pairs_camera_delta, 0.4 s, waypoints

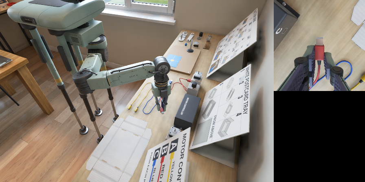R 129 85 867, 8 80 59, -98 18 -11, 15. Base. Camera 750, -5 -72 -69

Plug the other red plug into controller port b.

position x=+25 y=-25 z=+33 rotation rx=-1.2 ry=-19.1 rz=-18.7 grip=-15 | base forward=+0 left=+0 turn_left=+0.0
